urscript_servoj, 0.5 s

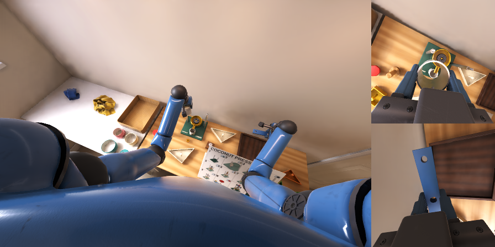R joints 30 13 94 0 -86 70, 522 -469 221, 30 -18 -93, -93 14 -33, 28. L joints -14 19 102 0 -98 18, 598 90 311, 38 -10 -92, 4 -99 12, 59. Torso joints 833. Base. Camera 99 18 961, 49 7 -87, 15 -99 0
servoj([0.5289, 0.2243, 1.6428, -0.0010, -1.5044, 1.2182]) # right
rq_move(180) # right
servoj([-0.2480, 0.3358, 1.7767, 0.0005, -1.7127, 0.3083]) # left
rq_move(95) # left
set_torso([0.833])
set_base([0.000, 0.000, 0.0000])

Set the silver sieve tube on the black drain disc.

servoj([0.5234, 0.2219, 1.6509, -0.0043, -1.5088, 1.2228]) # right
rq_move(201) # right
servoj([-0.2420, 0.3347, 1.7777, 0.0044, -1.7120, 0.3044]) # left
rq_move(117) # left
set_base([-0.001, -0.002, 0.0006])
